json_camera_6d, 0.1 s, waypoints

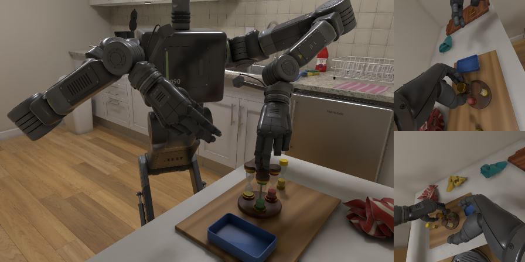R 20 -22 654, 68 42 60, 30 59 -75, 84, tips 15 -3 125, 24 96 125, 6 97 125, -10 40 66, -21 39 59. L 164 69 717, 0 93 36, 29 -35 89, 33, tips 15 -23 124, 24 -70 125, 7 -71 125, -10 -40 65, -22 -40 58. Base. Camera 463, 0 -94 -35
{"right": {"position": [0.020, -0.022, 0.654], "rotation": [0.671, -0.687, -0.279, 0.296, 0.593, -0.749], "gripper": 0.084, "thumb": [0.015, -0.003, 0.125], "index": [0.024, 0.096, 0.125], "middle": [0.006, 0.097, 0.125], "ring": [-0.010, 0.040, 0.066], "little": [-0.021, 0.039, 0.059]}, "left": {"position": [0.164, 0.069, 0.717], "rotation": [-0.957, -0.107, 0.270, 0.290, -0.346, 0.892], "gripper": 0.033, "thumb": [0.015, -0.023, 0.124], "index": [0.024, -0.070, 0.125], "middle": [0.007, -0.071, 0.125], "ring": [-0.010, -0.040, 0.065], "little": [-0.022, -0.040, 0.058]}, "base": [0.000, 0.000, 0.000]}

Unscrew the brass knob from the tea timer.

{"right": {"position": [0.019, -0.021, 0.654], "rotation": [0.671, -0.690, -0.273, 0.305, 0.591, -0.746], "gripper": 0.084, "thumb": [0.015, -0.002, 0.124], "index": [0.024, 0.096, 0.125], "middle": [0.006, 0.096, 0.125], "ring": [-0.010, 0.040, 0.066], "little": [-0.021, 0.039, 0.060]}, "left": {"position": [0.163, 0.069, 0.714], "rotation": [-0.849, -0.195, 0.491, 0.528, -0.297, 0.796], "gripper": 0.033, "thumb": [0.014, -0.022, 0.124], "index": [0.024, -0.070, 0.125], "middle": [0.007, -0.070, 0.125], "ring": [-0.010, -0.040, 0.065], "little": [-0.021, -0.040, 0.057]}, "base": [0.000, 0.000, 0.000]}
